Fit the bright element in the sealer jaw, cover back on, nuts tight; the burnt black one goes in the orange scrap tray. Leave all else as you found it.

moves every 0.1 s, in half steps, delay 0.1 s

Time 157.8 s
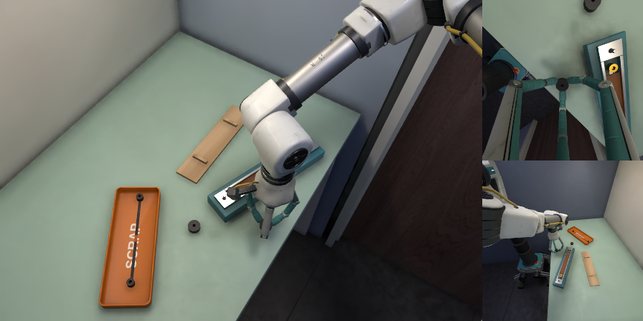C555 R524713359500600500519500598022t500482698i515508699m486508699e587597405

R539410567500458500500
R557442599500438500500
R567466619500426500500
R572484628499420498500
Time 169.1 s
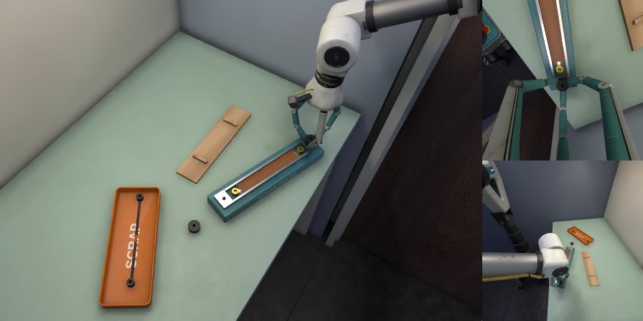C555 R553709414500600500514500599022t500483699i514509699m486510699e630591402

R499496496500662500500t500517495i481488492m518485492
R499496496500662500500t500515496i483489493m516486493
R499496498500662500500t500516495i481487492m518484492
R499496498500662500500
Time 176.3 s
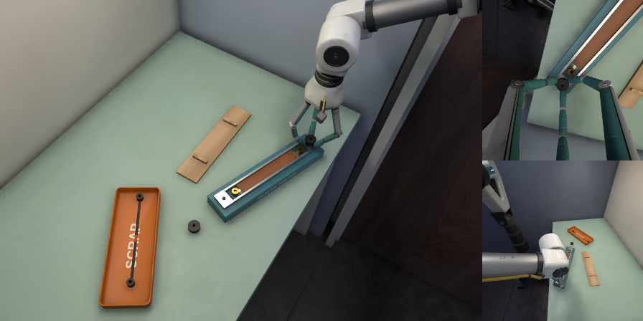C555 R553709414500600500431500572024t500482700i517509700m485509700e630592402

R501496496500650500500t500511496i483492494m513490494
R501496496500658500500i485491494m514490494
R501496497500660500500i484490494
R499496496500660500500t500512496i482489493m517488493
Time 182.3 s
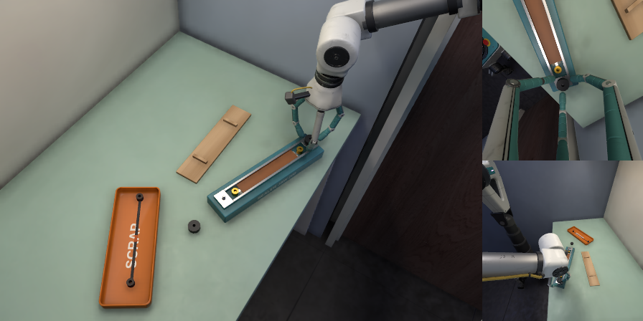C555 R552709414500600500507500600038t500475700i522512700m478513700e630591402

R501498497500352500500
R501496497500370500500
R501496497500410500500
hold
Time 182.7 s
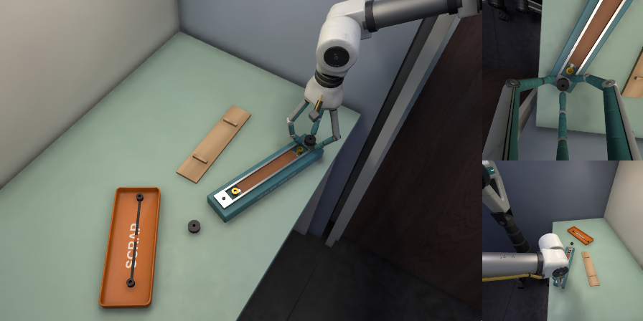C555 R553709414500600500433500574038t500475700i522512700m478513700e629591402

hold
R501498496
hold
hold
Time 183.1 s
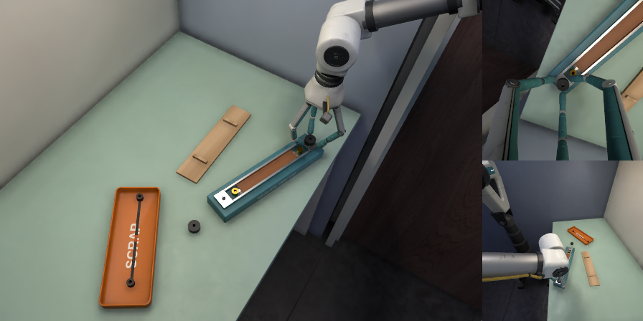C555 R553709414500600500418500558038t500475700i522512700m478513700e630591402

R499498498t500503500i497499500m503498500
R499498498500502500500t500505500i495497500m505497500
R499498498500506500500t500505500
R499498498500508500500t500505500i496497500m505497500
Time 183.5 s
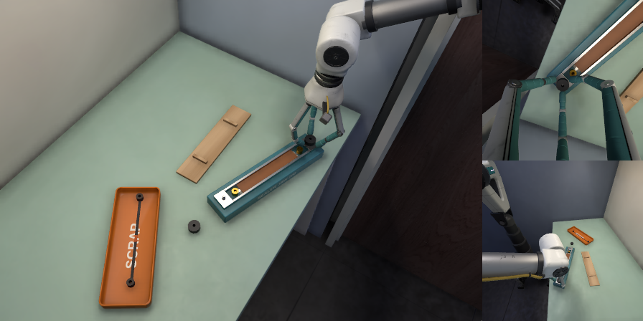C555 R552709414500600500418500558030t500479700i518511700m481511700e629591402

R499498498502512499500t500505500i496497500m505497500
R499498498502522499500t500505500i495497500m505497500
R501498497500560500500t500504498i495498498m504498498
R501498497500602500500t500510496i487494495m512493495
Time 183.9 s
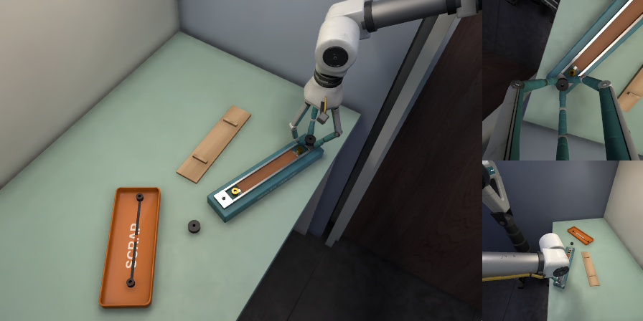C555 R552709414500600500424500565024t500482700i516509700m485509700e629591402

R501498497500634500500t500516494i480490492m519488492e498500501
R499496498500650500500t500517494i478488491m520487491
R499496496500656500500
R499496496502660499500t500514496i481489493m516488493
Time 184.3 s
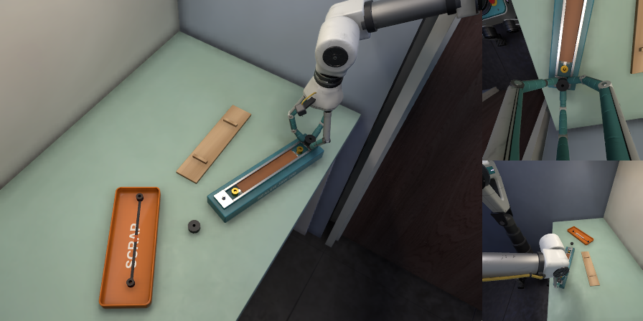C555 R552709414500600500482500598021t500483699i515509699m486509699e629591402

R499496496502660499500t500516495i479488492m518486492
R501496496502662499500e501496502
R501496497501662502500i480488492
R499496498501662502500
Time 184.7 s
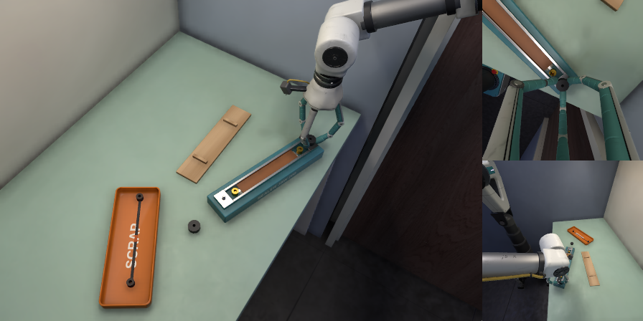C555 R552709414500600500563500578021t500483699i515509699m486509699e629592402

R499496498500660500500
R499496496500660500500
R499496496500660500500
R499496496500662500500e498498501
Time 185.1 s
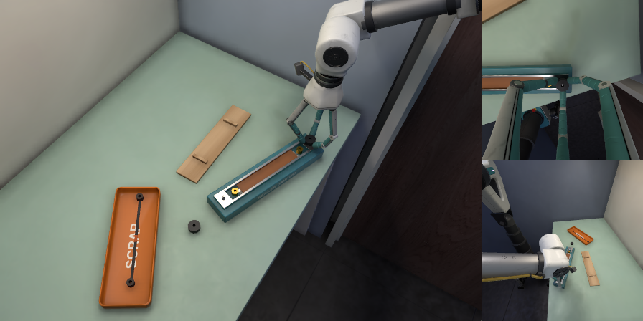C555 R552709414500600500600500502021t500483699i515509699m486509699e629592402

R501496496500662500500
R501496497500662500500
R501498497500660500500
R501496497500660500500
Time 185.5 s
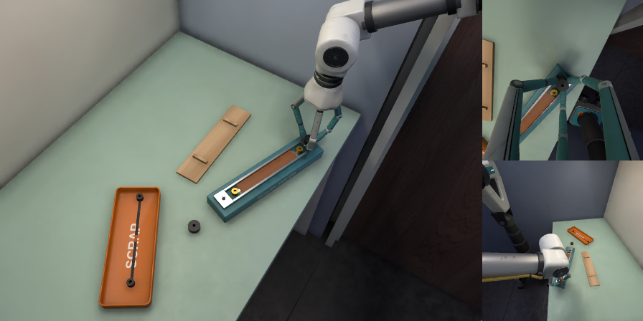C555 R552709414500600500566500425021t500483699i515508699m486509699e629591402

R501498497500660500500m518485492
R501496497500662500500e494500502
R501496497500662500500
R501496497499662498500
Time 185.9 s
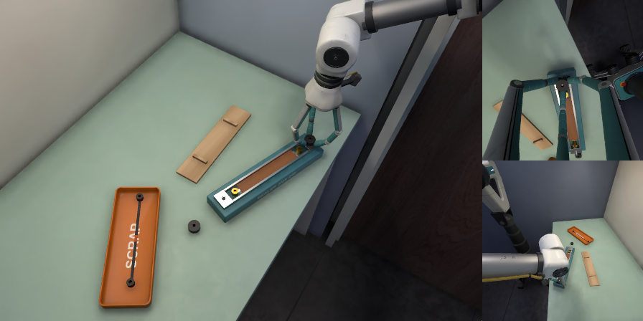C555 R552709414500600500486500401021t500483699i515509699m486509699e629592402

R501498497500660500500
R501498497500658500500
R501498497500646500500
R501496497500628500500
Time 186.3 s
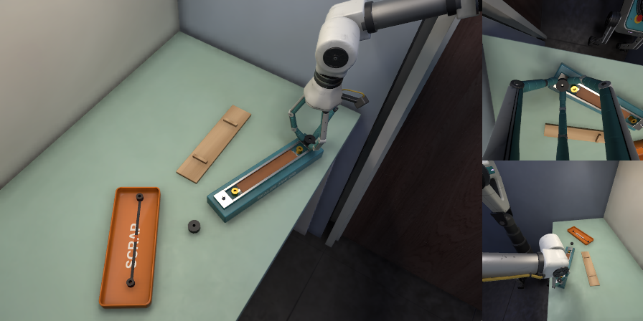C555 R552709414500600500416500446021t500483699i515509699m486509699e629592402

R501496497500588500500t500513496i483489493m515487493
R501496497500550500500t500511497i487491495m512488495
Re497492503
hold
